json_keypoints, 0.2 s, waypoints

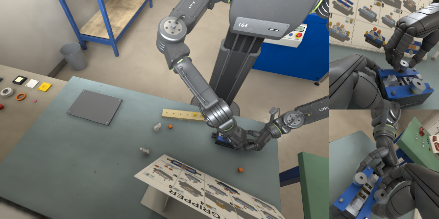R 537 -4 64, 0 -3 -100, -2 100 -3, 27, tips 13 19 105, 20 59 106, 5 59 105, -8 34 55, -18 33 49. L 511 34 29, 0 -85 -53, -100 0 0, 35, tips 13 -7 104, 13 -72 105, 5 -37 52, -8 -36 47, -18 -36 43. Base. Camera 855 -163 677, -52 -17 -84, -30 95 -1
{"right": {"points": [536.5, -1.2, 183.7, 537.2, -28.0, 64.4, 536.5, 19.0, 63.1], "thumb": [12.7, 19.3, 104.8], "index": [20.1, 58.8, 105.6], "middle": [4.8, 59.1, 104.8], "ring": [-8.3, 34.1, 55.4], "little": [-17.8, 33.3, 48.9]}, "left": {"points": [511.5, 135.6, 93.1, 483.8, 34.0, 29.5, 538.6, 33.8, 29.4], "thumb": [12.6, -7.4, 104.3], "index": [13.1, -72.4, 105.5], "middle": [5.3, -37.4, 52.3], "ring": [-8.3, -36.2, 46.9], "little": [-18.4, -35.5, 43.0]}, "base": [0.0, 0.0, 0.000]}

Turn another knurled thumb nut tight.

{"right": {"points": [535.2, -2.7, 184.0, 548.4, -22.6, 64.2, 523.6, 15.8, 63.8], "thumb": [12.8, 22.3, 104.8], "index": [20.1, 55.8, 105.6], "middle": [4.8, 57.1, 105.3], "ring": [-8.4, 34.2, 53.5], "little": [-18.4, 33.4, 48.5]}, "left": {"points": [511.2, 135.6, 93.6, 491.1, 34.0, 29.7, 530.9, 34.0, 29.6], "thumb": [13.6, -23.9, 102.8], "index": [14.0, -54.9, 104.0], "middle": [5.3, -37.4, 52.2], "ring": [-9.0, -35.7, 46.9], "little": [-17.7, -34.7, 43.1]}, "base": [-0.2, 0.0, 0.000]}
